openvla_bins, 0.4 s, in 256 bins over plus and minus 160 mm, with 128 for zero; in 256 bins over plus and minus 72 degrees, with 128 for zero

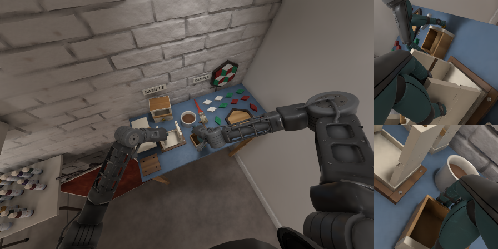R 67 86 750, 2 52 86, -47 -75 47, 96, tips 15 -11 123, 21 104 125, 4 105 125, -12 105 122. L -143 71 683, -11 12 99, -98 13 -13, 5, tips 16 -36 124, 21 -57 126, 4 -55 125, -13 -51 122. Camera 736, 0 -48 -88

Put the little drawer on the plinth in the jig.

128 128 128 128 128 128 255 128 128 128 128 128 128 128 128 128 128 128 128 128 129 130 128 128 128 0 132 127 127 128 128 129 128 128 128 128 128 128
